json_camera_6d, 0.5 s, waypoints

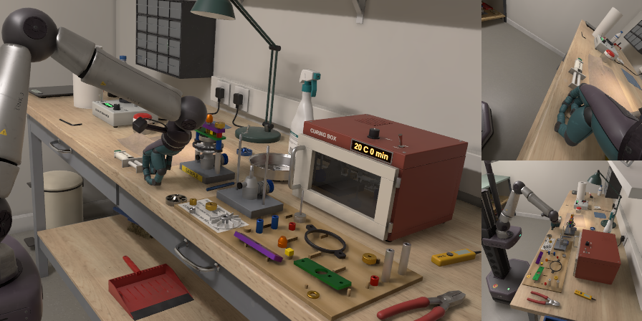R -220 61 1250, -17 96 24, -53 -29 80, 0, tips 18 38 106, 19 51 108, 6 45 62, -10 44 55, -22 41 51. Base. Camera 456, 7 -95 -31
{"arm": {"position": [-0.220, 0.061, 1.250], "rotation": [-0.830, -0.009, -0.558, -0.531, -0.293, 0.795], "gripper": 0.000, "thumb": [0.018, 0.038, 0.106], "index": [0.019, 0.051, 0.108], "middle": [0.006, 0.045, 0.062], "ring": [-0.010, 0.044, 0.055], "little": [-0.022, 0.041, 0.051]}, "base": [0.000, 0.000, 0.000]}

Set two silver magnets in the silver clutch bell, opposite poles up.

{"arm": {"position": [-0.220, 0.064, 1.252], "rotation": [-0.830, -0.008, -0.557, -0.531, -0.292, 0.795], "gripper": 0.014, "thumb": [0.018, 0.024, 0.108], "index": [0.017, 0.067, 0.107], "middle": [0.006, 0.042, 0.066], "ring": [-0.010, 0.040, 0.059], "little": [-0.021, 0.038, 0.054]}, "base": [0.000, 0.000, 0.000]}
